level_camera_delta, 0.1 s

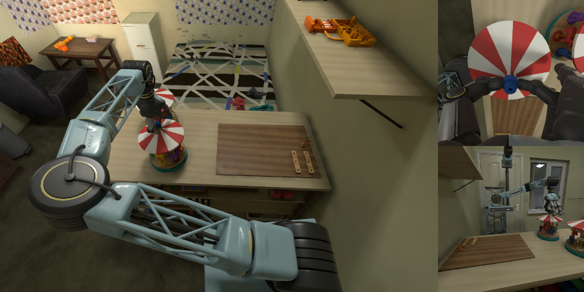R -286 644 616, 0 100 2, 2 -2 100, 24, tips 0 -26 158, 30 95 176, 0 21 159, -30 95 177. Camera 897, 0 79 61, 100 0 0

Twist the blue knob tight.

R501499500500542501485t500505498i500500500m500491496r500500500
